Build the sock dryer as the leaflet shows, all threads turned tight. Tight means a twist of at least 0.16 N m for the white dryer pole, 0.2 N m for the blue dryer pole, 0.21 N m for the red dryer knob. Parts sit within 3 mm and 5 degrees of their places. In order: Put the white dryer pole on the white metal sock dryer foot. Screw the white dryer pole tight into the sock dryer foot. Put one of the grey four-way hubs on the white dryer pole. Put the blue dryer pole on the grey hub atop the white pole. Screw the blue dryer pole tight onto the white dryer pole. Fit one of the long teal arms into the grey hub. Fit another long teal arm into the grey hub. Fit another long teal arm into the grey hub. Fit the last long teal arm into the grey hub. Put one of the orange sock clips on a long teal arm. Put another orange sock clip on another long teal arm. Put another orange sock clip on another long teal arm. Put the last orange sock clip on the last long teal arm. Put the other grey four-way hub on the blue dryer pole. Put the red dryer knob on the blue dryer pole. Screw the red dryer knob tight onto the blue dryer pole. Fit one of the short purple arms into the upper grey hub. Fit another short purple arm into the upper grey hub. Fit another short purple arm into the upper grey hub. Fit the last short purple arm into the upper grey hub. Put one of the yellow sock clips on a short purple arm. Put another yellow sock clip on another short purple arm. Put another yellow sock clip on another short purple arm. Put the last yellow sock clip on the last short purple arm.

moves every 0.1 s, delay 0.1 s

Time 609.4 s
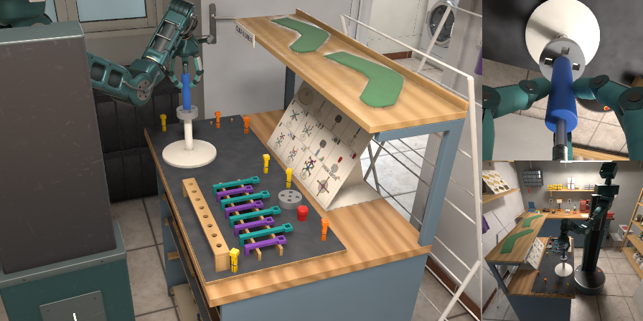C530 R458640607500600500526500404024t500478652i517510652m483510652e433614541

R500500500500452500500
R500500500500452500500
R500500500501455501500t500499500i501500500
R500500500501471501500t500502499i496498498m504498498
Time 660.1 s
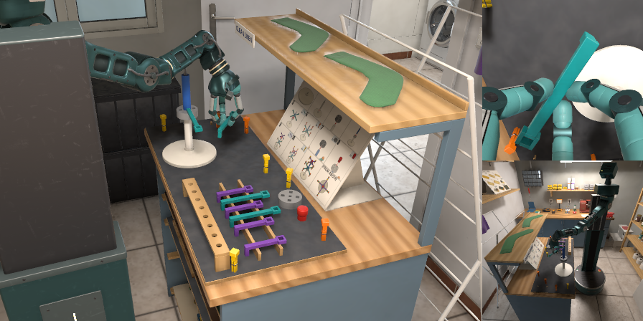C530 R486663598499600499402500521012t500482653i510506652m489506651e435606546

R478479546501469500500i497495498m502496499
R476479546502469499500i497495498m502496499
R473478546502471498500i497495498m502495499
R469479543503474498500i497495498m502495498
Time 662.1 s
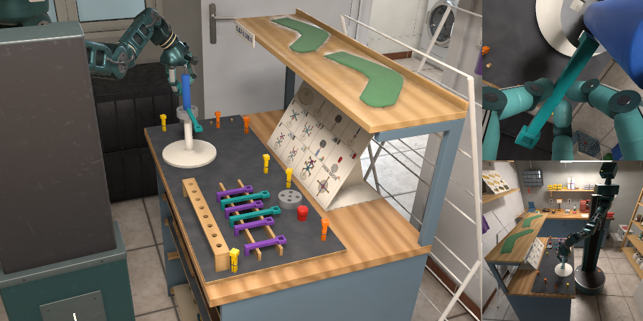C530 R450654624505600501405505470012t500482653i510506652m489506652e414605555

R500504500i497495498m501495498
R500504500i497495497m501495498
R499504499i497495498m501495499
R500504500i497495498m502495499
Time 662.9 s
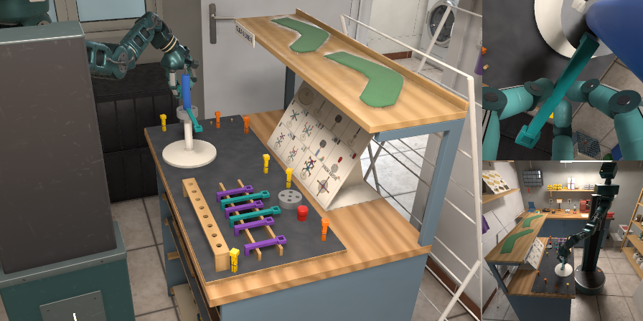C530 R450656625505600501405505470012t500482653i510506652m489506652e414605555

Ri497495498m501495498
R499501499i497495497m501495498
R500502499501500500500i497495497m501495498
R500503499502500501500i497495498m501495499
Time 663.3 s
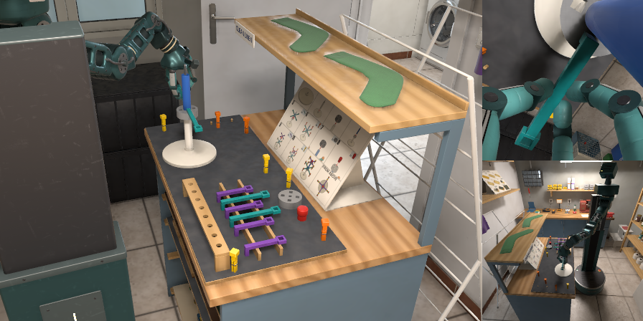C530 R450657624505600502405505470012t500482653i510506652m489506652e414606554

R501502499i497495498m502495498
R500502500i497495498m502495498
R500504500i497495498m502495499
R500504500i497495498m501495499
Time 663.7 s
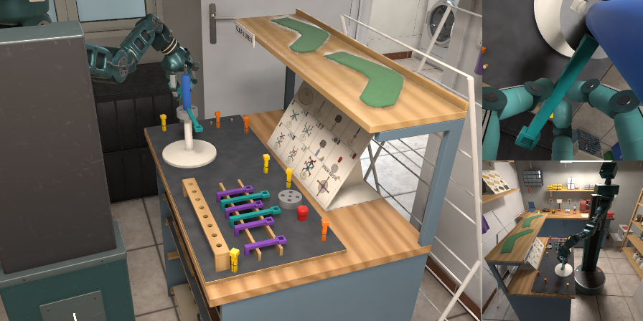C530 R450658624504600503405504470012t500482653i510506652m489506651e415607554

R500503499501500500500i497495498m501495499
R500502499500500500500i497495498m502495498
R500502500t500506497i498496498m501496498
R500501500t500502499i499499499m500499499
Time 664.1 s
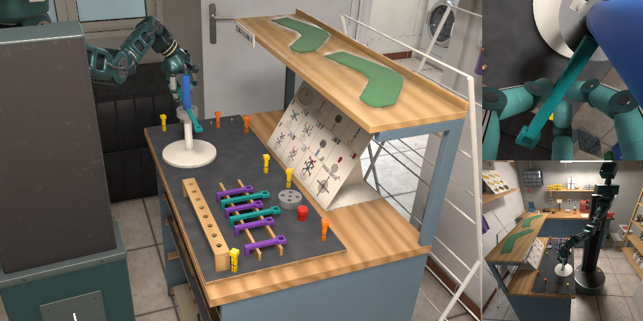C530 R450659624504600503405504470012t500482653i510506652m489506652e415607553

Rt500499500i501500500m499500500
Rt500499500i501501500m499501500
Rt500499499i502501500m498501500
Rt500498499i503502500m497502500
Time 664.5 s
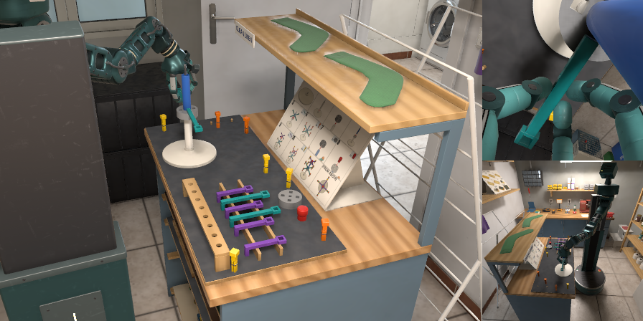C530 R450659624504600503405505470015t500479653i511507652m488507652e415608553

Rt500496499i505503500m496502500
Rt500497500i504502500
Rt500500501i504503500m496502500
Rm497502501
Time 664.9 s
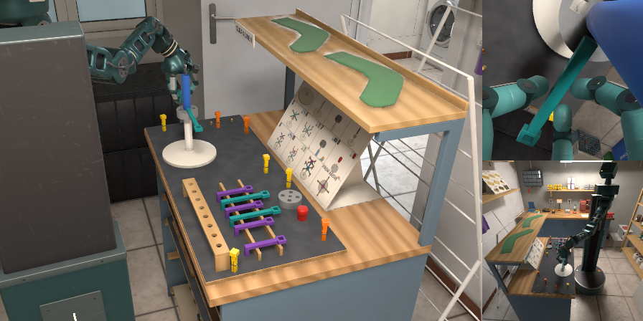C530 R450659624504600503405505470023t500476652i516509652m484509652e415608553

Rt500502500
hold
hold
R499487500
R499472500499501500500
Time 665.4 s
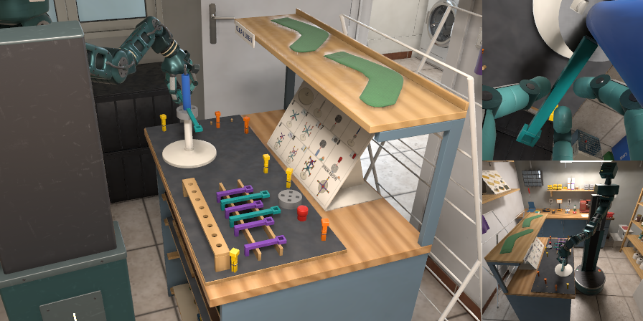C530 R450658624504600503405504470025t500478653i518510652m482510652e415608553

R498460498499504501500
R498454494498508502500
R499449490498511503500
R503445487498513503500i501501501
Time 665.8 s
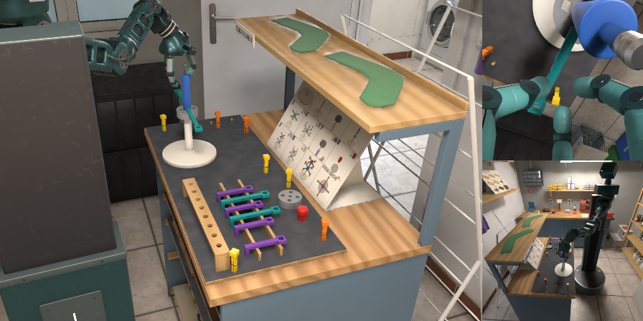C530 R450639622502600501402502480025t500478653i518510652m482510652e415601557

R508445482499515502500
R514449478499516501500
R525464473499517500500
R535481468500517500500t500499500m499501500
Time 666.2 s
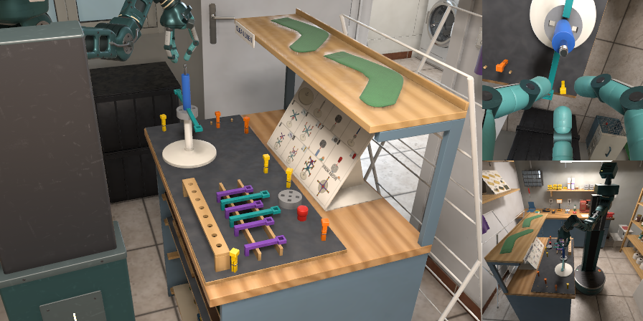C530 R454619615500600500400500500026t500478653i519511653m482510652e418594559

R540503466500516500500
R539520466499514500500
R535531466499513500500
R530536466499513499500i501500500
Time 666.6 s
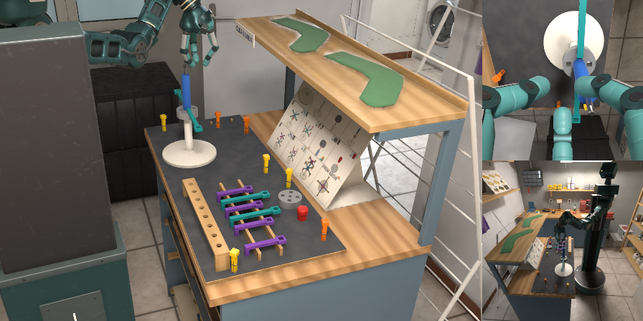C530 R472624599500600500403500525028t500477653i519511653m481511652e430600552

R526538466499514499500
R524539465500515500500
R523539463500515500500
R521539462500516500500
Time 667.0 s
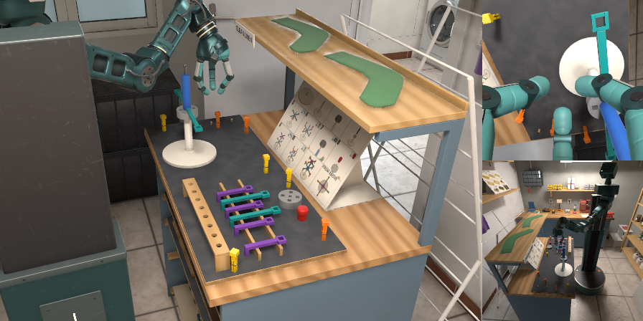C530 R483641584500600500410500545028t500477653i520511653m481511652e435612542

R519539461499517500500
R518538460499518500500t500499500m499501500
R517538459500518500500
R516537458500519500500
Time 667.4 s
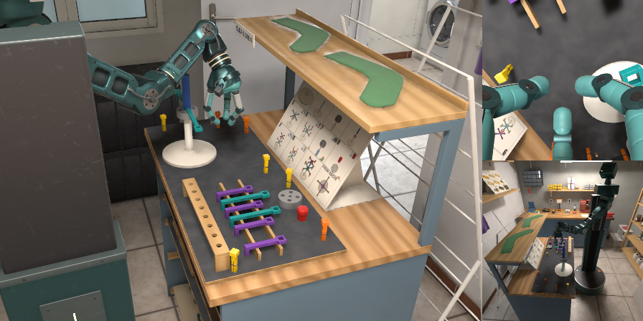C530 R491657567500600500425500566029t500477653i520511653m480511652e438622531

R514537458500519500500
R513537458500519500500
R512536458500519500500
R511535459499519500500
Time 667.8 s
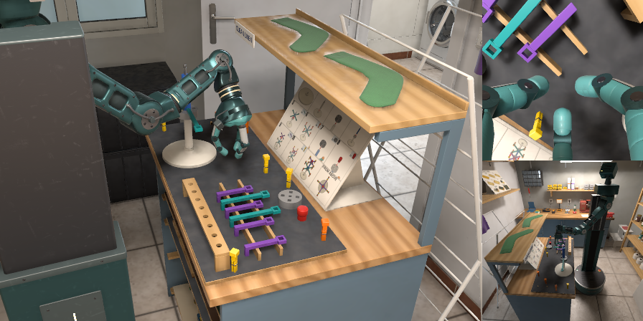C530 R497673549499600500446499584030t500477653i520511653m480512653e440628520

R509533463499517499500
R507530469500514499500
R505526479500509499500
R503522487500505500500
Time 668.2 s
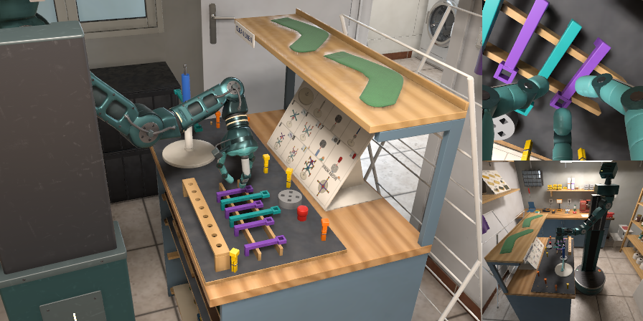C530 R500685537500600500464500593030t500477653i520511653m480512653e441631515

R501512494
R500504498500501500500
hold
hold
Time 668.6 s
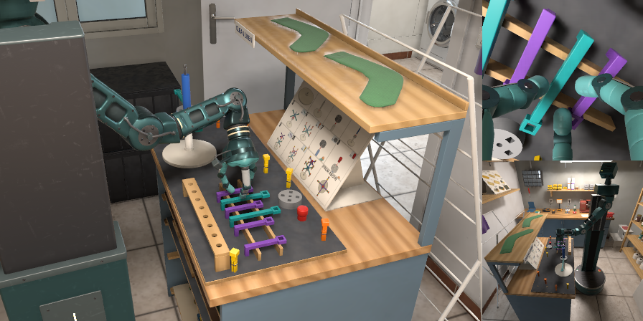C530 R500689534500600500467500594030t500477653i520511653m480512653e441632513

R500505501
R501511501500500499500
R501512501
R500509501
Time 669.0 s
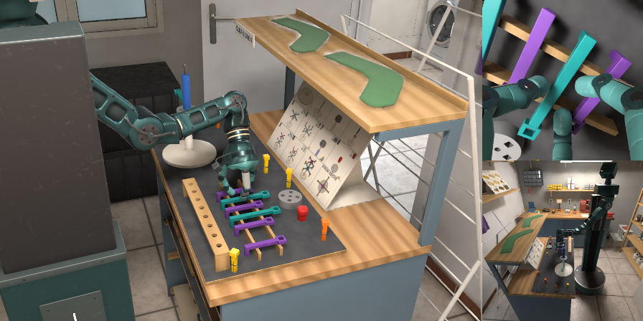C530 R501692534501600500467500594030t500477653i520511653m480512653e441632513

R500506500
R500504500
hold
hold
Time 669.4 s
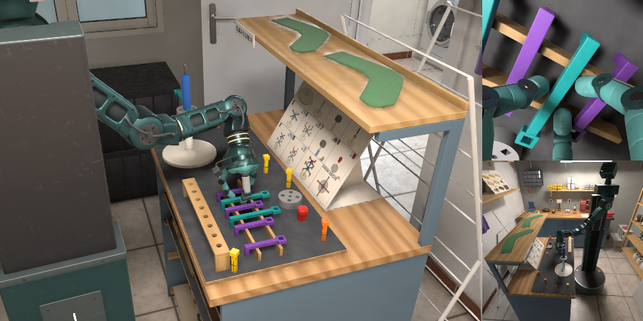C530 R501695535501600500467500594029t500477653i520511653m480512652e441632513

Rt500503500i497498500m502499500
Rt500505500i495497500m504498500
Rt500505500i495497500
Rt500505500i494497499m504498500
Rt500505500i494497499m504498500
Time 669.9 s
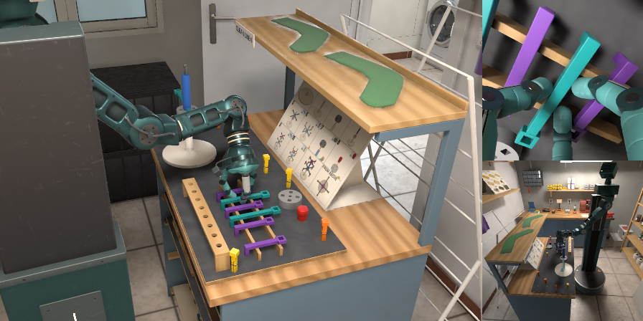C530 R501695535501600500467500594021t500481653i515509653m483510652e441632513

Rt500501500i497498500m504497500
Ri500500499m505497500
Rt500500499i500500499m505497499
Rm506497499
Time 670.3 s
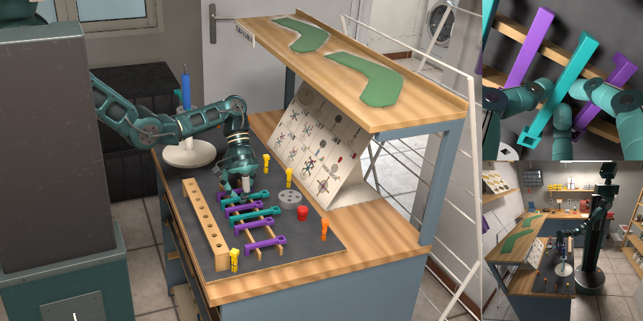C530 R501695535501600500467500594017t500482653i513508653m486508653e441632513

Rm506497499
Rt500502499m502499499
Rt500506498i495497498m505497497
Rt500508497i493496497m506496496
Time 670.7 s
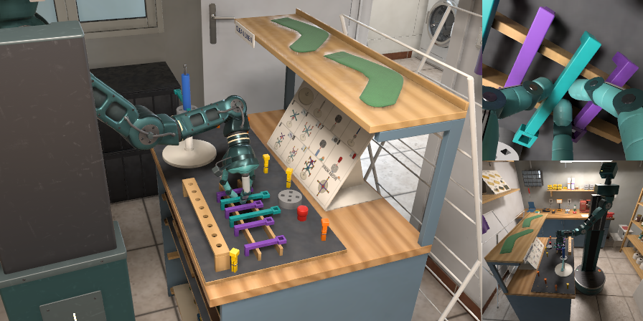C530 R501695535501600500467500594015t500481653i513508652m489506653e441632513

hold
hold
R500485500i497498498
R501471501500502500500i497498498m505496497
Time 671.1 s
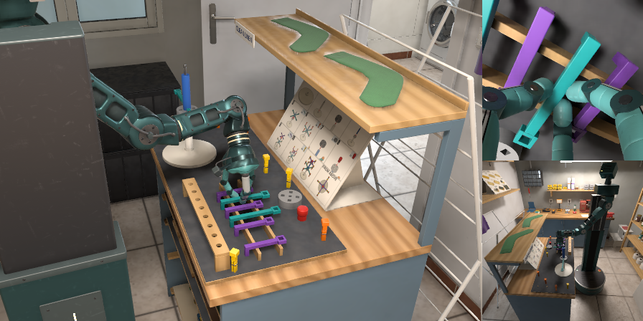C530 R501695535501600500467500594012t500481653i511506652m490506652e441632513

R507468511500510502500
R514474522500519504500
R513484526501526502500i497497498m505496497
R507494524502531500500i497497498m504496497
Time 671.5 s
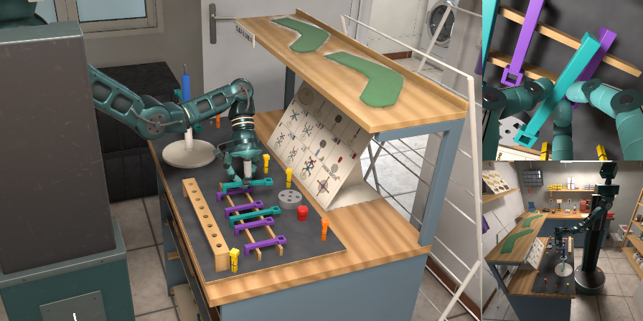C530 R504682541498600501485499599011t500481653i511506651m490506652e451618521

R500501519503532498500i498497499m504495497
R497501514503532496500i498497499m504495497
R495502512504532496500i498497499m504495498
R496500512504532497500i498497499m504495498
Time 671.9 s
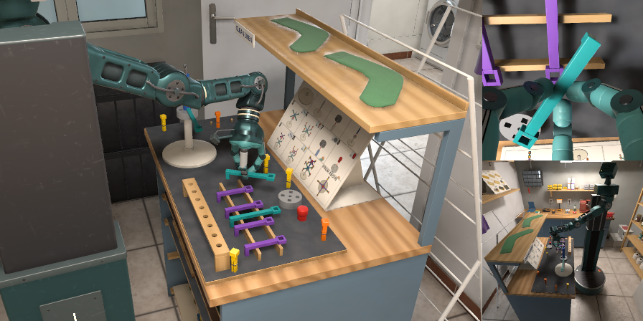C530 R505682548502600504526496597011t500481653i511506651m490506652e456608525

R496500512504532498500i498497499m504495498
R497499512504532499500i498497498m504495497
R496498511503532499500i498496498m503495497
R496495511503532500500t500508497i498496498m503495497
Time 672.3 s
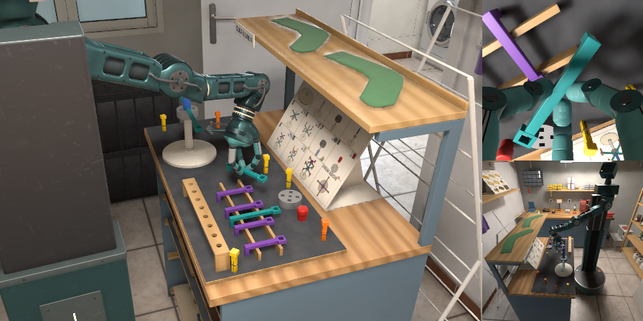C530 R503682553508599507566489574011t500481653i511506652m490506652e459603526

R495494511502532501500i498497499m503495498
R497491512502532502500i499497499m503495498
R497489512501532503500i499497499m503494498
R497487513501532504500i499496498m503494497
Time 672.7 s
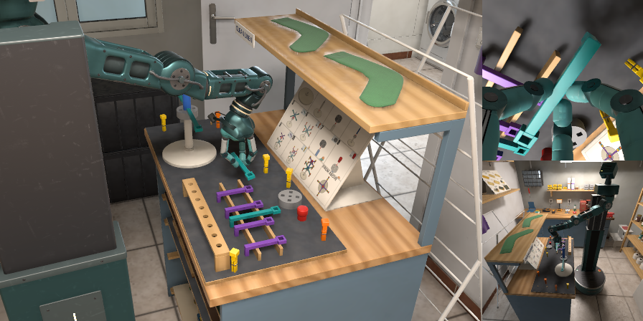C530 R501680558510599506593488535012t500482653i511506651m490506652e460602525

R497484514500532505500i499496499m503494498
R496482514500532505500i499496499m503494497
R495478516499532505500i499496499m503494497
R494476517499532505500i499496499m503494498
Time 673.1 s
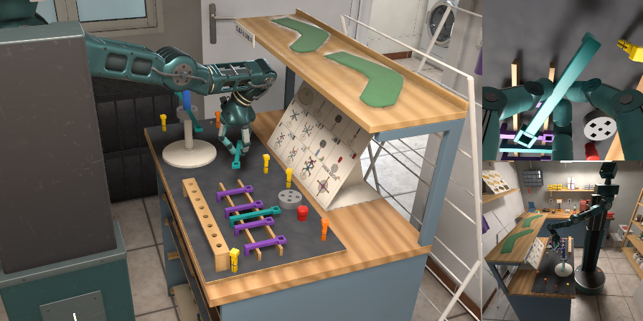C530 R500672565505600501598495483012t500482653i511506652m490506652e460602525

R492471519499532504500i499496499m503495498
R487469518499532503500i499496499m503495498
R478465519499531503500t500508496i499496499m503495497
R468464520499529502500i499496499m503495497
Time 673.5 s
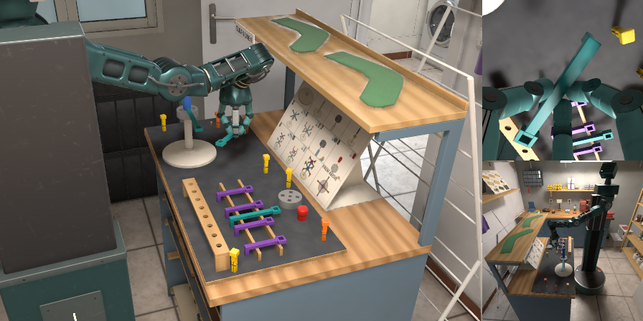C530 R495659573500600499580500441012t500482653i511506652m490506652e455610525

R457469519500525501500i499496499m503495498
R448476518501520500500i499496499m503495498
R444483516500515499500i499496499m503495498
R443487516499511498500i499496499m503495498
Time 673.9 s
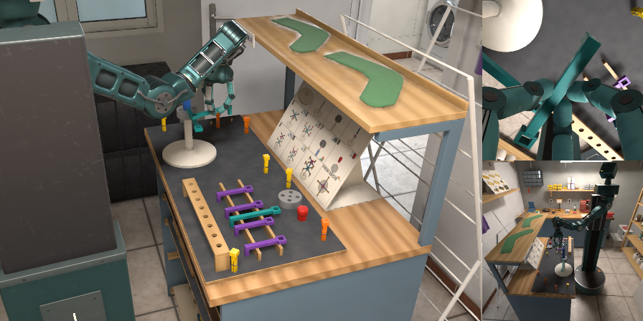C530 R479648580498600500559501419012t500482653i511506652m490506652e446619526

R443491518499510499500i499496499m503495498
R445494521500510500500i499496499m503495498
R450499523500509500500i499496499m503495498
R457503524501508500500i499496499m503495498
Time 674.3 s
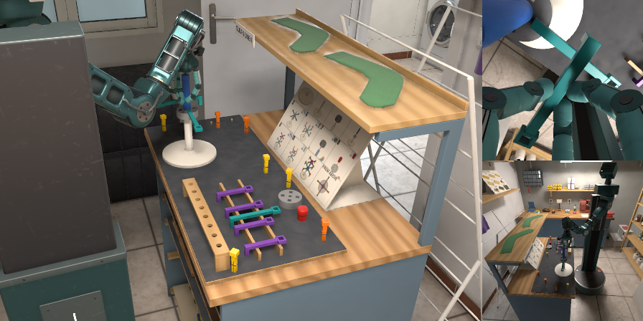C530 R455644587500600499545499411012t500482653i511506652m490506652e432626530

R469508524502507501500i499496499m503495498
R481512521503506502500i499496499m503495498
R492517515503504502500i499496499m503495498
R498518509503502501500i499496498m503495497
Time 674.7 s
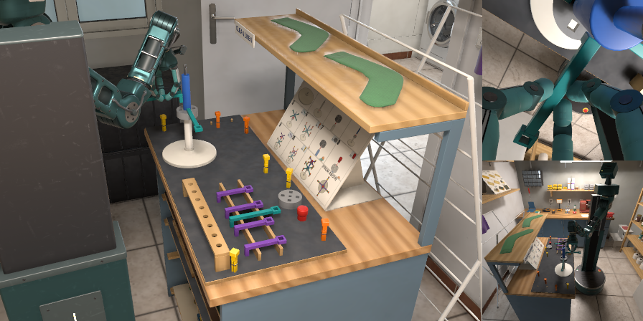C530 R440648598499600502535502406012t500482653i511506652m490506652e422629533

R500512504i499496498m503495497
Ri499496499m503495498
Ri500496499m503495498
Ri500496499m503495498
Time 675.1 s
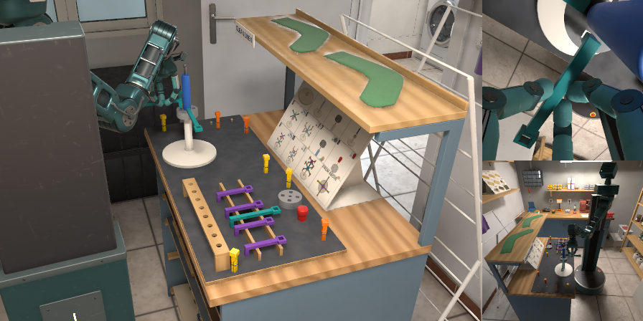C530 R440652600498600504534504406012t500482653i511506651m490506652e422631531

R500500499i499496499m503495498
R499503499502500500500i499496499m503495498
R499505498i499496499m503495497
R499505499502501499500i499496499m503495497
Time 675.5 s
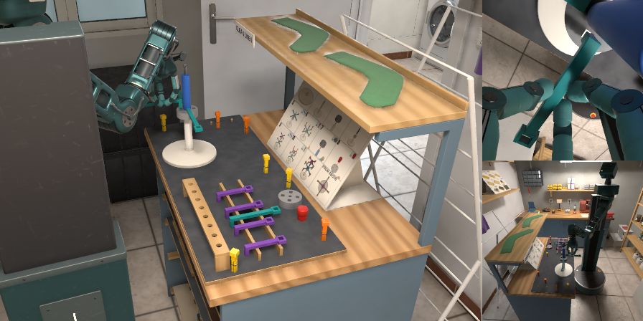C530 R440653599498600505534506406012t500482653i511506652m490506652e421632530

R499503500i499496499m503495498
R499504500500500500500i499496499m503495498
R500505500i499496499m503495498
R501505500i499496499m503495498
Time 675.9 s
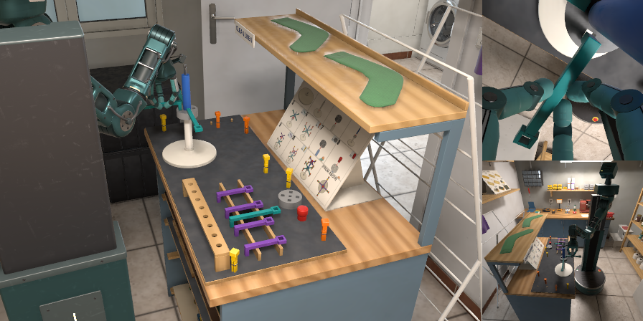C530 R440655599499600506533506406012t500482653i511506652m490506652e421633529

R500504500i500496499m503495498
Ri500496499m503495498
Ri500496499m503495497
Ri499496499m503495497
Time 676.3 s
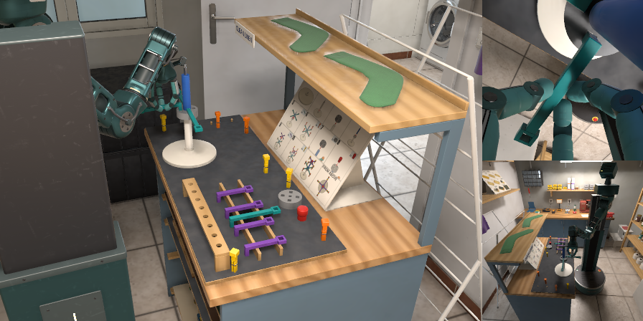C530 R440656599499600506533506406012t500482653i511506651m490506652e420633529

Ri499496499m503495497
R500500500i499496499m503495498
R500501499500500501500i499496499m503495498
R501502499i500496499m503495498
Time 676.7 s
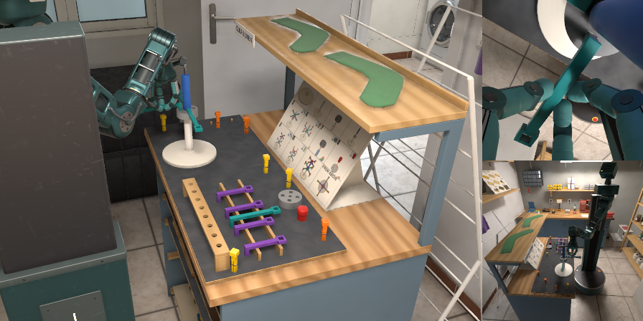C530 R440656599499600506533506406012t500482653i511506651m490506652e420633529

R501503500499500502500i500496499m503495498
R500503501499500502500i500496499m503495498
R500503501i500496499m503495498
R500504500i499496499m503495497
